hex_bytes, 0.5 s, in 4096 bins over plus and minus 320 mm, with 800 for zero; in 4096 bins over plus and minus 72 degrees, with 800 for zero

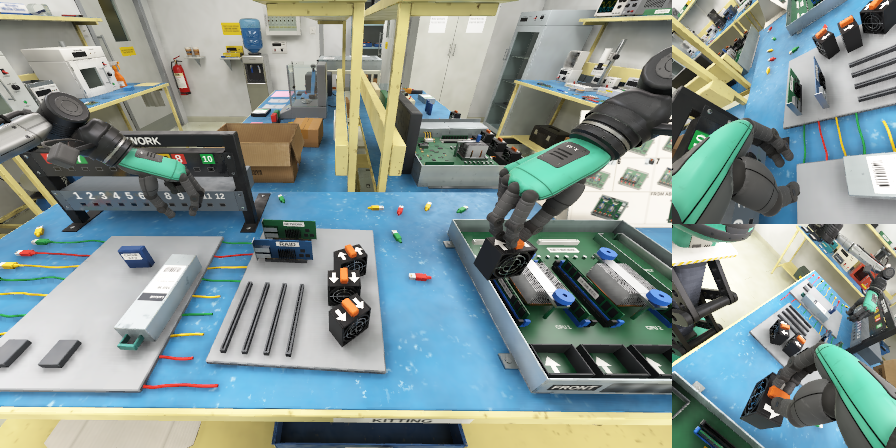R 269 243 284, 0 100 -1, -99 0 -16, 8, tips 15 38 125, 24 61 126, 6 61 125, -10 41 57, -22 41 51. L -330 307 441, -1 100 0, -92 -1 -40, 25, tips 15 -27 124, 24 -67 125, 7 -67 125, -10 -40 66, -21 -39 59. Base. Camera 432, 0 61 79, 100 0 0

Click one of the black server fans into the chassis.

800800800800800800FFF80080080080080080080080080080080A7F9800800800800800800800800800BBE8008008008008008008008008008008008008008008007EA77C800
